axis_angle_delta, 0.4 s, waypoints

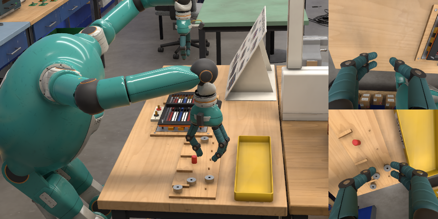R 546 -489 84, 2 1 -100, 92 -39 1, 32, tips 0 -25 145, 12 24 146, -12 24 146. L 448 294 127, -1 0 -100, -7 -100 0, 27, tips 0 23 146, 12 -21 147, -12 -22 146. Base. Camera 575 -1830 779, -10 92 -39, 100 8 -6

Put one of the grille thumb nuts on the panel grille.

right position: 0.1 -2.3 -1.7; rotation: -0.14 -0.11 0.98 3.4; gripper: 3.2; thumb: 0.0 0.0 0.0; index: 0.0 0.0 0.0; middle: 0.0 0.0 0.0
left position: 0.0 0.0 0.0; gripper: 2.8; thumb: 0.0 0.0 0.0; index: 0.0 0.0 0.0; middle: 0.0 0.0 0.0
base: 0.0 0.0 0.0
